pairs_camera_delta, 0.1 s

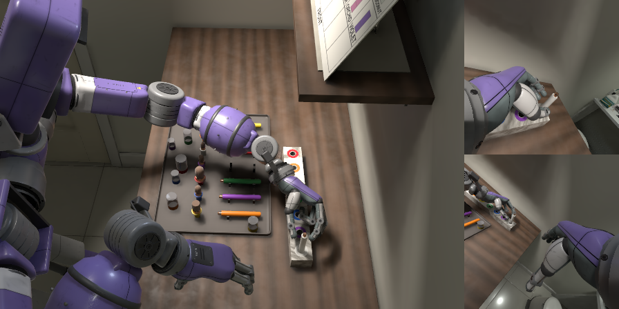R -35 222 849, 1 65 76, 99 -10 8, 96, tips 15 -12 123, 21 106 124, 4 106 125, -13 107 122. L 166 184 1114, -11 96 -24, -99 -10 7, 26, tips 15 -25 124, 23 -66 126, 5 -66 125, -11 -42 59. Base. Camera 1055, -1 -64 -77

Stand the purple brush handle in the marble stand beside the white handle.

R: position x=+0 y=+0 z=+0 | L: position x=-11 y=-24 z=+4 rotation rx=+4.0 ry=+6.7 rz=+0.2 grip=+7 thumb thumb_x=+0 thumb_y=+2 thumb_z=+0 index index_x=+0 index_y=-5 index_z=-1 middle middle_x=+1 middle_y=-5 middle_z=+0 ring ring_x=+1 ring_y=+1 ring_z=+5
